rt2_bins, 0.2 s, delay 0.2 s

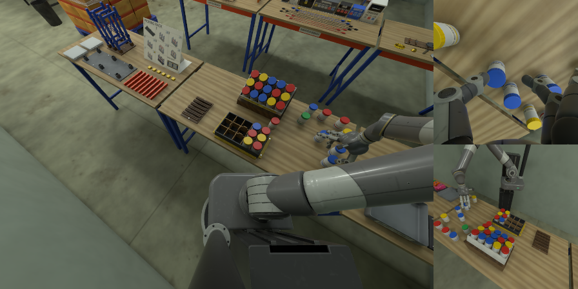R 316 -486 130, 4 2 -100, 98 22 4, 62, tips 0 -44 175, 30 123 158, 0 42 178, -30 125 157. Base. Camera 3 156 858, 45 0 -89, 0 -100 0

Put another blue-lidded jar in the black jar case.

0 126 124 125 128 128 128 149 128 128 128 128 128 128 128 128 128 128 128 128 128 128 128
